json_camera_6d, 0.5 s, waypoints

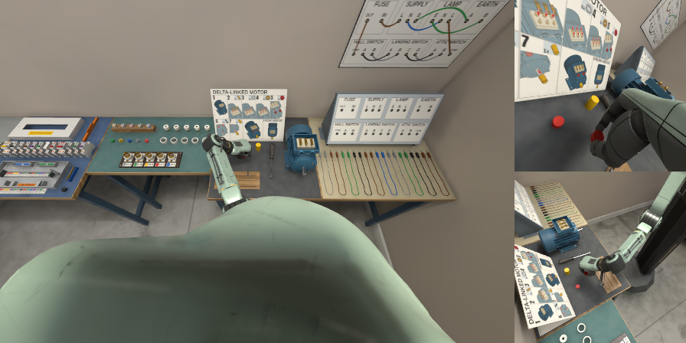R -78 -90 1013, 8 44 89, 86 -49 17, 7, tips 18 37 148, 22 73 150, 8 53 76, -14 51 68. Base. Camera 914, 0 -48 -88
{"arm": {"position": [-0.078, -0.090, 1.013], "rotation": [-0.510, -0.752, 0.418, 0.857, -0.488, 0.169], "gripper": 0.007, "thumb": [0.018, 0.037, 0.148], "index": [0.022, 0.073, 0.150], "middle": [0.008, 0.053, 0.076], "ring": [-0.014, 0.051, 0.068]}, "base": [0.000, 0.000, 0.000]}

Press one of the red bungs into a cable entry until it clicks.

{"arm": {"position": [-0.053, -0.081, 0.966], "rotation": [-0.629, -0.493, 0.601, 0.692, -0.708, 0.144], "gripper": 0.000, "thumb": [0.026, 0.078, 0.130], "index": [0.029, 0.033, 0.129], "middle": [0.008, 0.054, 0.076], "ring": [-0.014, 0.052, 0.067]}, "base": [0.000, 0.000, 0.000]}
